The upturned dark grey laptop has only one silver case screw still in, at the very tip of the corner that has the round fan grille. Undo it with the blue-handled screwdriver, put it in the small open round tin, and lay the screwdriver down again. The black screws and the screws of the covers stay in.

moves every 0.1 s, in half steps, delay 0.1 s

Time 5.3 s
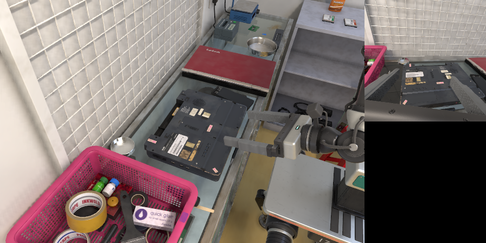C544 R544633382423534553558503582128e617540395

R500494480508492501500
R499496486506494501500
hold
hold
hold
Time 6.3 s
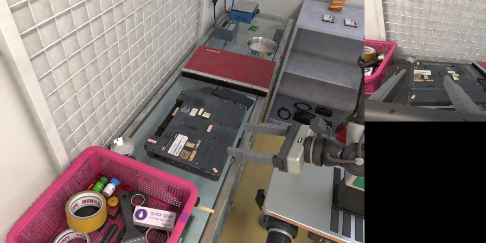C544 R540640369421539547552501586067e609545391

R466584394491492489473
R466580394496494496500
R466578394500496502500
R466576396505500509500e439606406
R467572402509500511500e451610399
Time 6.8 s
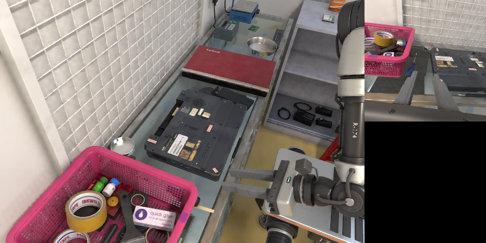C544 R533657347421543544549501587040e593563376

R474560417511500513500e466598410
R482544434509498513500e481578428
R490526461e492546457
R496512482
hold
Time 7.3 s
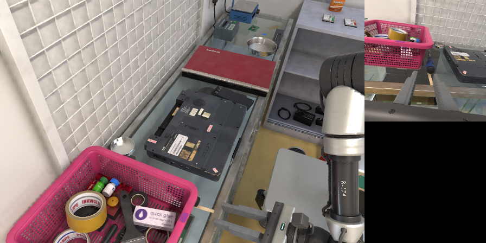C544 R529666335418534546549500587040e589578362

hold
hold
R491506513505500509500
R481514530510500517500
R471524548517500528500
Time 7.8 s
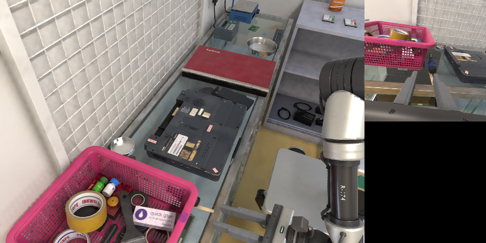C544 R528667336417530547549500587040e589580361

R466526557519500534500e496552459
R460526557517498530500e497550464
R453520550512498521500e494540481
R450514543507500511500
R450510539
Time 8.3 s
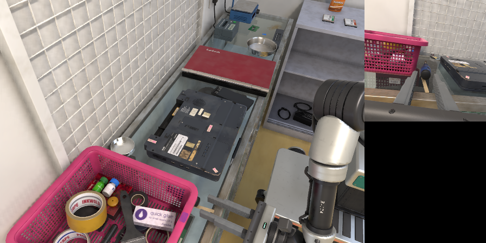C544 R519672347413509549549500587040e587590357

R450508535
R449506533
R449506531
R453506528
R468504519
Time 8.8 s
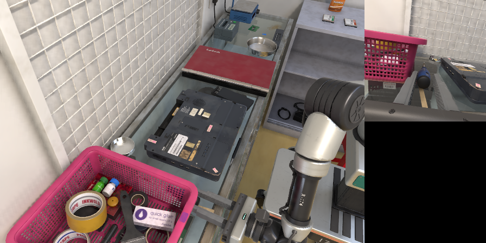C544 R508674355413508549549500587040e585591360

hold
hold
R498500500500500500461
hold
hold
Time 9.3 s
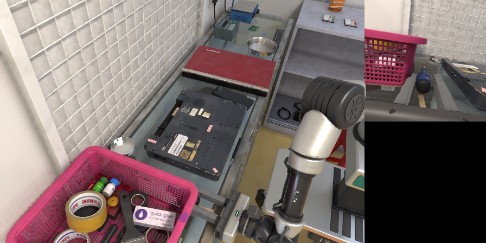C544 R506674356413508549549500587031e584591361

hold
R502496500
R503482506e501482512
R509462515e504464520
R515442530
R522428540500500502500
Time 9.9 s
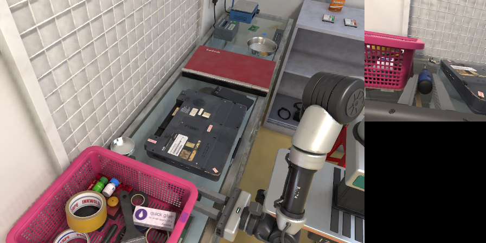C544 R508669358413509549549500587031e585586364

R529420553
R533416557
R531426553
R524442540
R514466525
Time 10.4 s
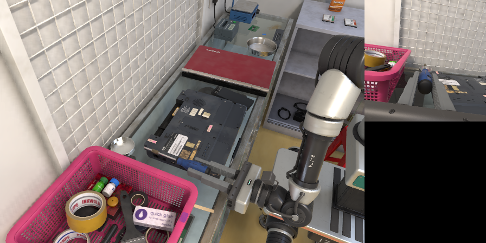C544 R514653368413508548549500587031e591569371

hold
hold
hold
R500498500
R500490498e497492506
R500472498e497474508
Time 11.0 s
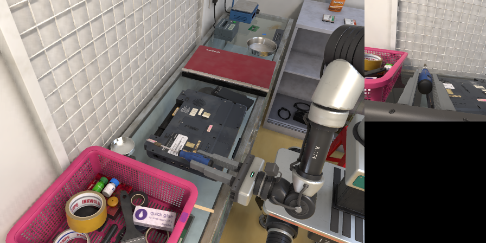C544 R514651370413508549549500587031e592567373

R500454500e499456506
R500442502e502444504
R500442500e502442502
R500452500e498450500
R500470500e496468498
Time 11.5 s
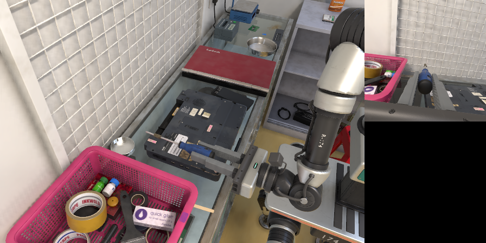C544 R514639370413508549549500587031e592557374

hold
hold
hold
R496494518485510507500
R490490537469520511500
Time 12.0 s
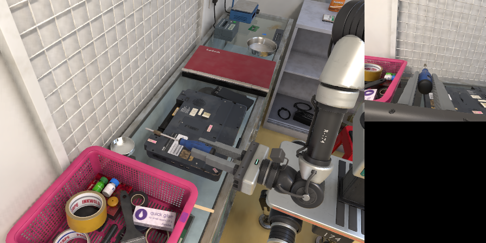C544 R514638370414508550550502587031e591555373

R482486561450534521500
R481484575437544526500
R482484583431552534500
R484484583428554537500e495490558
R488484581430556542500
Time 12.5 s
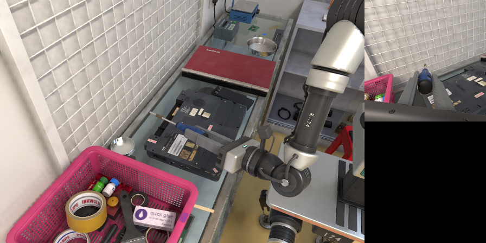C544 R511635385430519568568546557031e590553382

R490486579432556544500
R495486576436558544500
R497486574437558546500
R499488570441560549500
R500488568443562551500e501496548
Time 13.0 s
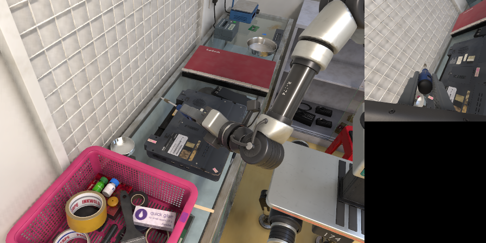C544 R509633401453537580558582497031e590551393

R500488564447564551500e499498548
R500488562449564551500
R502488560451566552500
R502488558453568552500
R503488557455570552500
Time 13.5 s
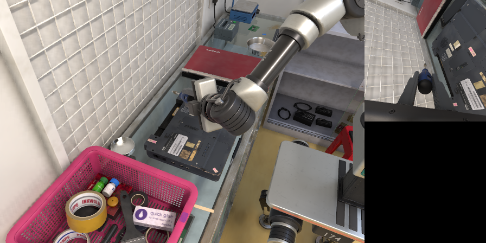C544 R509630414475554580511584447031e591550402

R501488554459570552500
R501488552461572551500e504504539
R501486552463574551500e504506541
R501486552465576551500
R501484552467578549500
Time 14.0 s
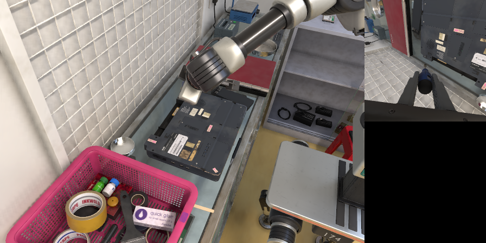C544 R510628426492571570450558436031e592551410

R499484550469580547500
R497484550469580547500
R497484550472582546500
R497484550474582544500e502510538
R497482552476584542500
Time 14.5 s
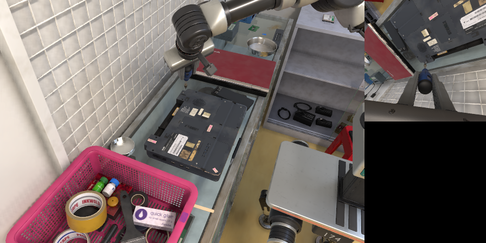C544 R509624436503584554406521472031e592552417

R497484552476584540500
R497482552476586540500
R497482552476588538500
R497482554477590534500
R497484554479590532500
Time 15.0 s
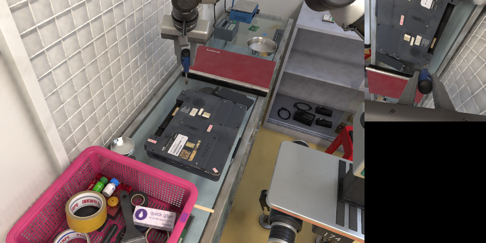C544 R508620449506594532408493540031e592555424

R497484554479590530500
R499488552479590528500
R499490552480592524500
R499494550478592520500
R502502546478592518500
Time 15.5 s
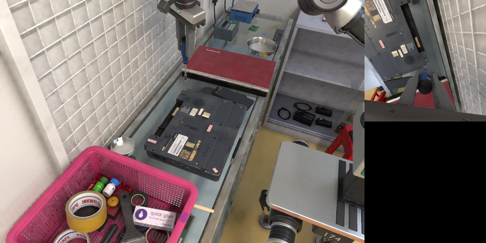C544 R508618458504599515450489586031e590562430

R502508542479590514500
R503510534481578510500
R502512524485560505500
R503510514492536501500
hold
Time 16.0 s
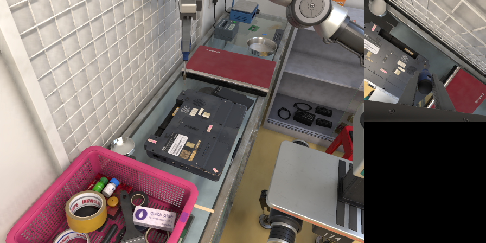C544 R509620465501600501500499600031e586573433

hold
hold
hold
R496510500
R494522499
R492532501
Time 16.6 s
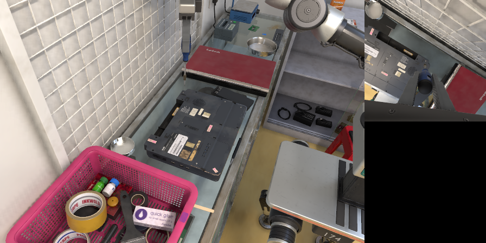C544 R508622465501600500502500600031e586574433

R494534503
R498528504500502502500
R500520502
hold
hold
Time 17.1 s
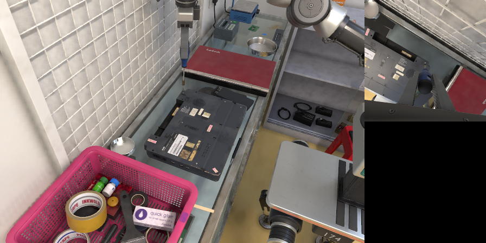C544 R508627466501600500503500600031e588571436

hold
hold
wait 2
R500504500e497512508
R502510502e501508512
R502516502e503504512
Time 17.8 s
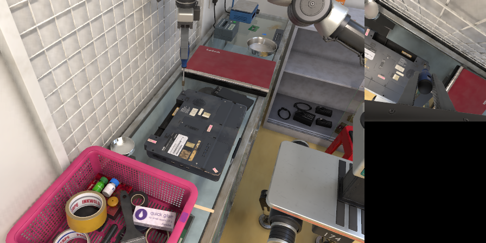C544 R508628466501600500503500600031e589572437

R502514504498492500500e503500506
R500510502498454500500e504500502
R500510502498412500500e500504504
R500510500500380500500e499504508
R500510500500366500500e501504508
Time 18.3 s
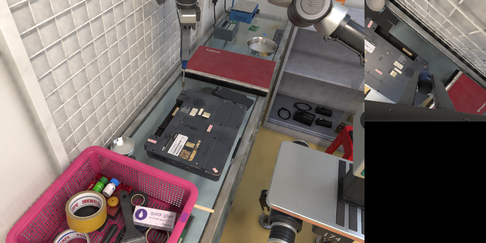C544 R508629466501600500474501596031e589571438

R500510500500362500500e499504508
R496510502498360498500e498510502
R496510504498360498500e496512502
R500510500500360500500e497506506
R498510500500362500500e499508506
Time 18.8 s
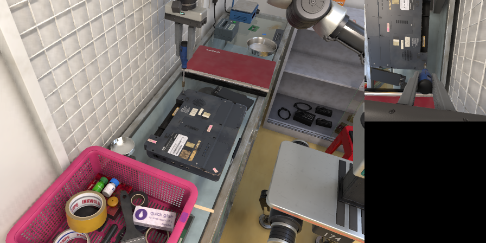C544 R508629466501600500405501530031e589573439

R498510500500362500500e500508504
R498510504498360500500
R498510504498360500500
R496510504498360500500
R496510500500362500500
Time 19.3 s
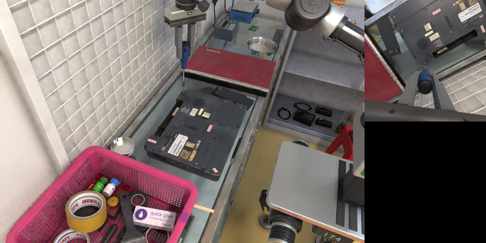C544 R508629467501600499430500428031e589574439

R496510500500362500500
R496510500500360500500
R496510502498360500500
R496510498500360500500
R496510498500362500500
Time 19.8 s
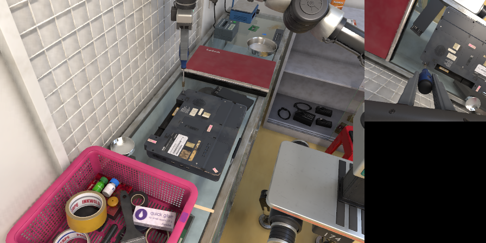C544 R508629466501600500513499401031e588575438

R498510502498362502500
R496510500498362500500
R496510500498360500500
R496510500498360500500e503510508
R496510500498360500500e505508513
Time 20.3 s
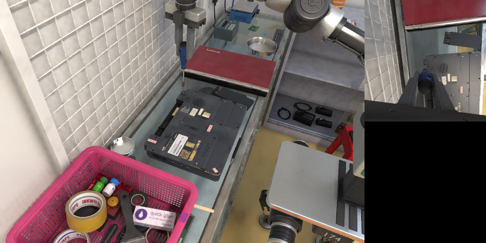C544 R508629466501600500590499457031e588575439

R498510498498360500500e507506515
R500510502496362502500e509502513
R498510498498360500500e507502511
R500510500498368500500
R498510500498404500500
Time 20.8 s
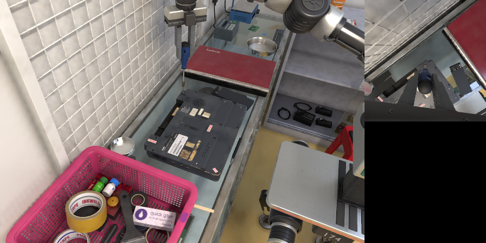C544 R508629466501600500585499553031e589575441

hold
hold
hold
hold
hold
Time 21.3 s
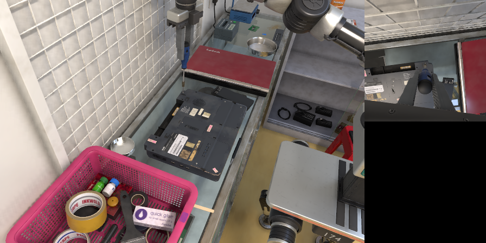C544 R508629466501600500564499577031e589575441

hold
R498500500
R498490500500506500500
R498488500500544500500
R498490498502586500500
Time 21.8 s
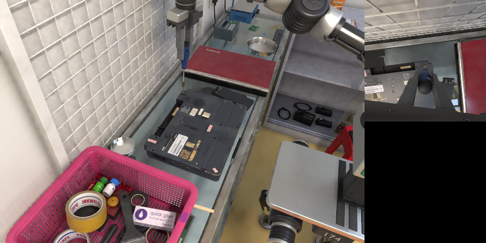C544 R507628466501600500565499576031e589575440

R498494498502620500500
R498498498502632500500
R500498500502636500500
R500500504500636500500
R500500502500638500500
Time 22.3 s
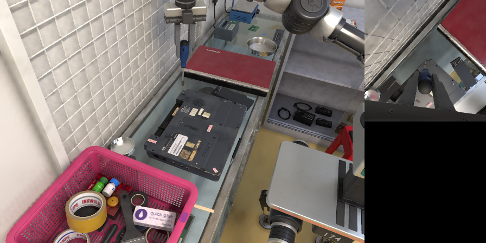C544 R507627466501600500600499499031e588575438

R500502502500638500500
R502500498502638500500
R502500500502636500500
R498500500502636498500
R500500502500638500500
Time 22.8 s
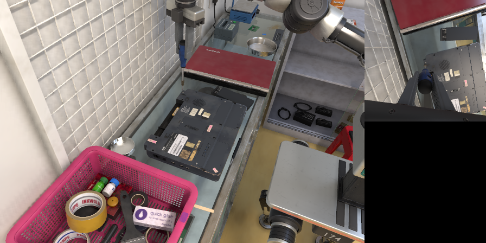C544 R507627466501600500553500415031e588575437

R502500500500638500500
R504500500502638500500e507496511
R504498502500638500500
R500500500500638500500
R502500500502638500500
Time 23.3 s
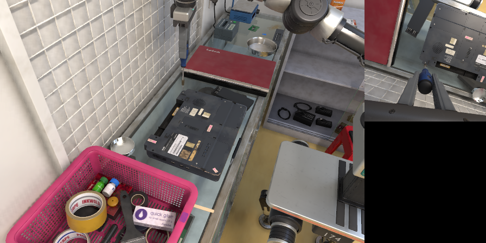C544 R507628467501600500448500414031e587576437

R502500500502638500500
R500500498502636500500
R500500500500636500500
R500498500500638500500
R502498502500638500500
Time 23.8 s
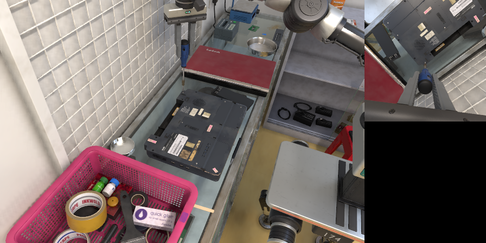C544 R508627466501600500401501487031e588574437

R500500498502638500500
R500500498502638500500
R500500498502638500500
R500500498502638500500e501496506
R500498498502636500500
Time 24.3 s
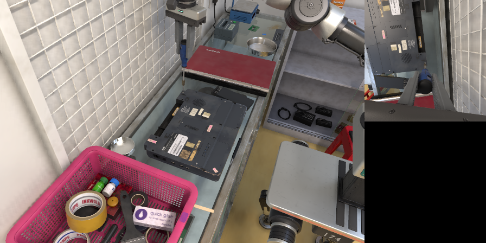C544 R508628466501600500436501577031e588573437

R500498498502630500500
R500500502500592500500
R498500502500550500500
R498500500500518500500
hold
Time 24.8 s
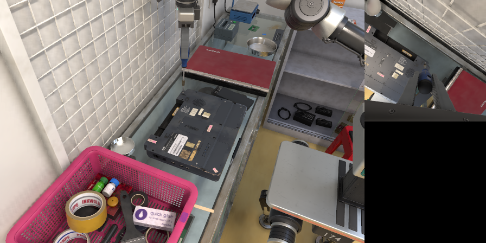C544 R507627466501600500502500600031e588574437

hold
hold
R502504500
R502510500
R502514500
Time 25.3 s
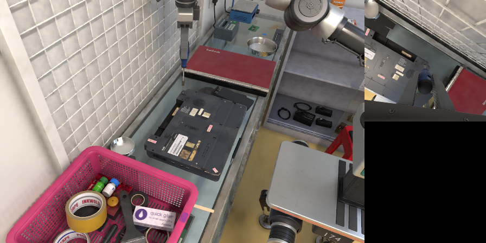C544 R508628466501600500502500600031e588573437

R500514500500494500500
R500510500500456500500
R500510502498412500500
R500510502498380500500
R500510504498366500500
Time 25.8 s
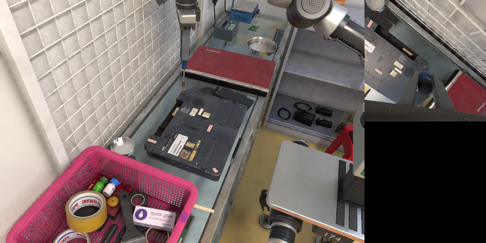C544 R508629466501600500473500596031e589572438

R500510500500362500500
R500510500500360500500
R500510500500360500500
R500510504498362500500
R496510504498362498500
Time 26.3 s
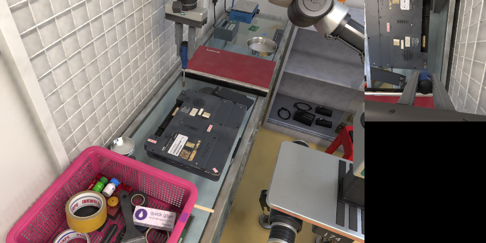C544 R508629466500600500402500521031e590571440

R496510504498362498500e492524501
R498510500500360500500e495514506
R498510502498360500500e501512506
R498510502498360500500
R498510502498362500500
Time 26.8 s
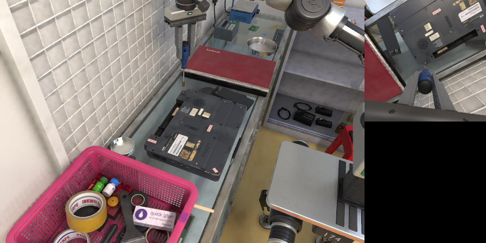C544 R508629467501600500430500429031e589574440

R498510500500362500500
R498510502498360500500
R498510502498360500500
R498510498500360500500
R498510498500360500500
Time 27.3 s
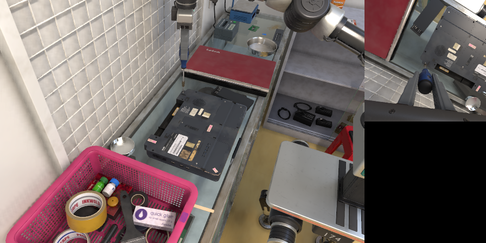C544 R508629467501600500513499401031e589574440

R498510498500360500500
R496510500498362498500
R498510502498362500500e496514504
R500510500498362500500e499510510
R500510500498360500500e505506513
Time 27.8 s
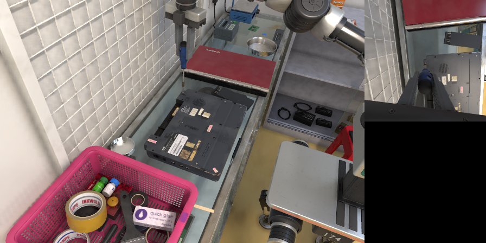C544 R508629466501600500594499466031e589575440

R500510500498360500500e503506510
R500510502498360500500
R500510502498362500500
R500510502498368500500
R500510500500406500500
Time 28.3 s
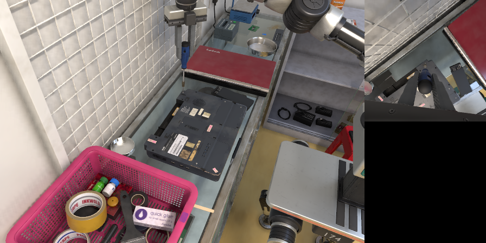C544 R508629466501600499579500561031e590575441

R500510500500448500500
hold
R496510500500494498500
R496510500
hold
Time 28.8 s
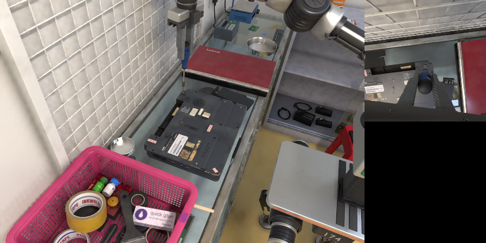C544 R508629466501600500564500577031e589576441

hold
hold
R498500502
R500490500500506500500
R500488502500544500500
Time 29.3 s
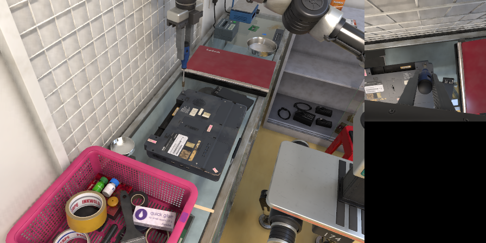C544 R508629466501600500564499577031e588576440

R500488498502588500500
R498494498502620500500
R500500498502632500500
R500500500502636500500
R500500502502636500500
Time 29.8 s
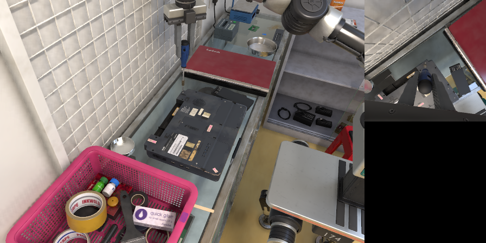C544 R508627466501600500600499509031e589575439

R498500502500638500500
R500500502500638500500
R502500504500638500500e496508498
R502498500502636500500
R498500498502636498500
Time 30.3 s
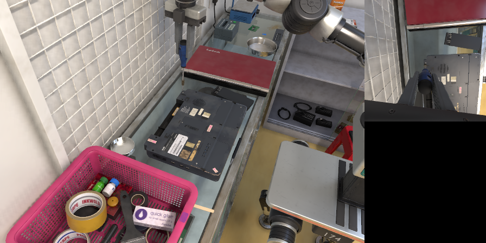C544 R507627466501600500561499421031e588575438

R498500500502638498500
R502500500500638500500
R504500500502638500500
R504498502502638500500
R500500498502638500500
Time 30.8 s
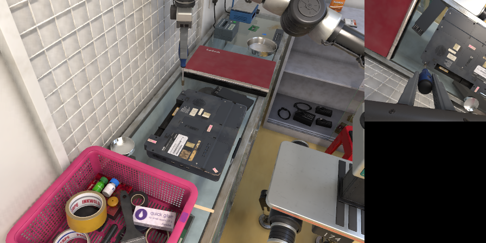C544 R508627467501600500476500403031e588575438

R500502500500638500500
R502500502500636500500e505498509
R502498502500638500500
R500500498502638500500
R502500498502638500500
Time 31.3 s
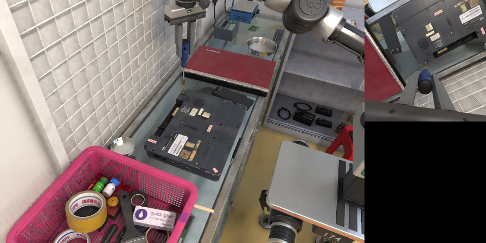C544 R508627467501600499405501468031e587575438

R502498500502636500500
R500498502500638500500
R498500498502638500500
R500500496502638500500
R502498498502638500500e508492505
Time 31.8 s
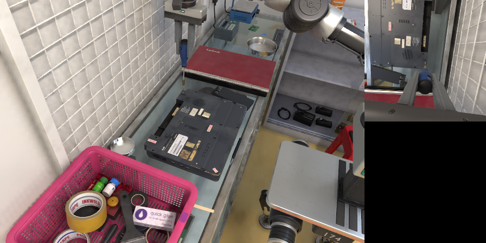C544 R508628466501600500422501563031e588573438

R498500500502638500500
R500502500500630500500
R500500496502592500500
R502498500502550500500
hold
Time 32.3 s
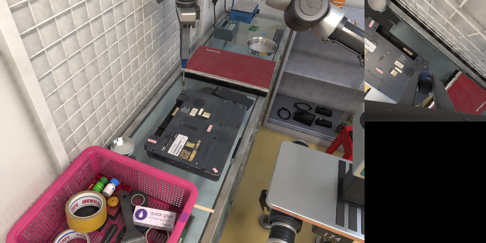C544 R508627466501600500498500600031e589572438

hold
hold
R500498500
hold
hold
